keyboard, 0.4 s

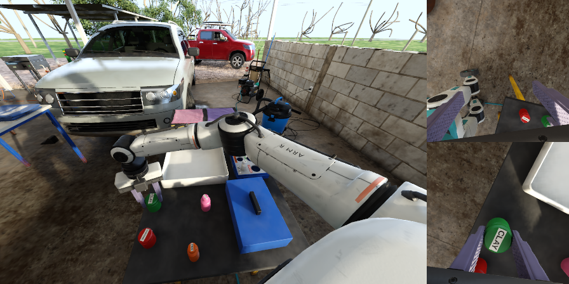R -234 507 297, 0 100 0, 92 0 40, 48. L -401 235 -21, 0 100 0, -48 0 88, 128. Base. Head -29 37. Camera 574, 0 61 80, 100 0 0

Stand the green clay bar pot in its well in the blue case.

R> d20 r63 w12 x7
